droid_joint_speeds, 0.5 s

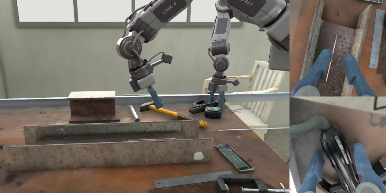R joints 108 18 33 125 34 13 -51, 272 -151 24, 4 6 -100, -81 59 0, 45. L joints 129 28 7 86 37 -65 -12, 359 328 166, -40 -23 -89, -50 86 0, 18. Torso joints 485. Base. Camera 75 1022 423, 41 -86 -31, -90 -43 0

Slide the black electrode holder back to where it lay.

[0.00, 0.00, 0.00, 0.00, 0.00, 0.00, 0.00, 1.00, 0.00, 0.00, 0.00, 0.00, 0.00, 0.00, 0.00, 0.75, 0.000, 0.000, 0.000, 0.000]
